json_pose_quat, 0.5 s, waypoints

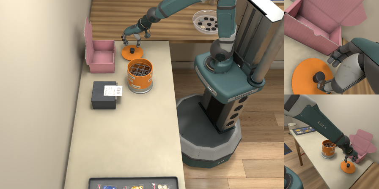R 425 -290 880, 0 0 -100, 76 -65 0, 46, tips 15 15 125, 21 76 126, 4 77 125. Base. Camera 824 740 1904, -25 -54 -80, -92 40 1
{"arm": {"position": [0.425, -0.290, 0.880], "rotation": [0.001, 0.907, 0.421, 0.000], "gripper": 0.046, "thumb": [0.015, 0.015, 0.125], "index": [0.021, 0.076, 0.126], "middle": [0.004, 0.077, 0.125]}, "base": [0.000, 0.000, 0.000]}

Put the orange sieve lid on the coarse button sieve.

{"arm": {"position": [0.425, -0.291, 0.838], "rotation": [0.000, 0.907, 0.422, 0.000], "gripper": 0.038, "thumb": [0.015, 0.020, 0.125], "index": [0.021, 0.073, 0.125], "middle": [0.004, 0.074, 0.125]}}
